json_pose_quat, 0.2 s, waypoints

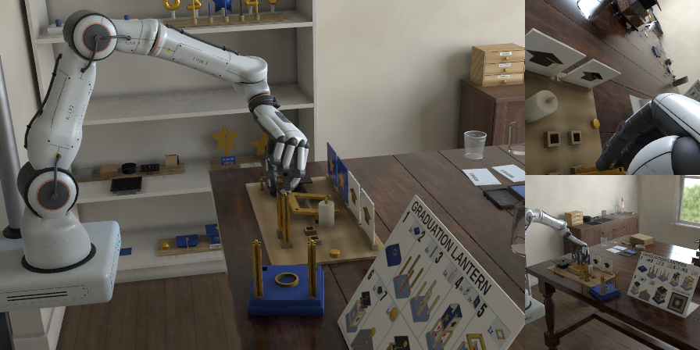R 598 48 142, -25 -28 -93, 72 -69 1, 9, tips 22 51 176, 34 82 178, 9 82 178, -14 57 87, -30 57 78. Base. Camera 405 -1478 778, 9 93 -37, 99 -12 -4
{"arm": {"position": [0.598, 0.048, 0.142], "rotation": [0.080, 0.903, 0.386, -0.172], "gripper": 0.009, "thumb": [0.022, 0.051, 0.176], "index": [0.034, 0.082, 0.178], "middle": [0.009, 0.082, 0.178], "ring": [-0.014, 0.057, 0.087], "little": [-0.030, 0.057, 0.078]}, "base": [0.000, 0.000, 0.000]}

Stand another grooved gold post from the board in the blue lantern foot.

{"arm": {"position": [0.598, 0.048, 0.153], "rotation": [0.079, 0.903, 0.386, -0.173], "gripper": 0.000, "thumb": [0.022, 0.064, 0.172], "index": [0.033, 0.075, 0.176], "middle": [0.008, 0.076, 0.175], "ring": [-0.014, 0.058, 0.084], "little": [-0.029, 0.058, 0.077]}}
